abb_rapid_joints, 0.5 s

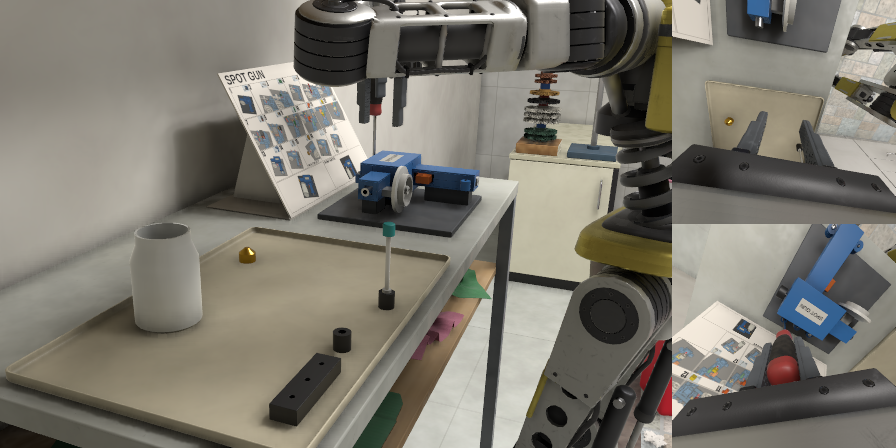R joints 101 4 -97 52 103 -93 163, 551 -28 223, -1 -2 -100, -90 44 0, 29. L joints 83 63 -66 129 99 -106 -8, 329 231 223, 0 0 -100, -97 -26 0, 46. Torso joints 467. Base. Camera -328 1050 391, 64 -70 -31, -74 -68 1
T_ROB_R: MoveAbsJ [101.4,4.1,-97.4,51.9,102.7,-92.7,163.4], vmax, fine, tool0;
T_ROB_R: g_MoveTo 28.8;
T_ROB_L: MoveAbsJ [82.9,62.6,-65.8,129.2,98.7,-105.8,-8.0], vmax, fine, tool0;
T_ROB_L: g_MoveTo 45.7;
Set_torso [467.1];
Set_base [0.0,0.0,0.0];

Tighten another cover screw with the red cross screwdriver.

T_ROB_R: MoveAbsJ [101.3,4.4,-95.0,52.4,100.5,-93.9,113.5], vmax, fine, tool0;
T_ROB_R: g_MoveTo 18.8;
T_ROB_L: MoveAbsJ [83.0,62.5,-65.7,129.2,98.9,-105.9,-7.9], vmax, fine, tool0;
Set_base [0.1,-0.1,0.0];
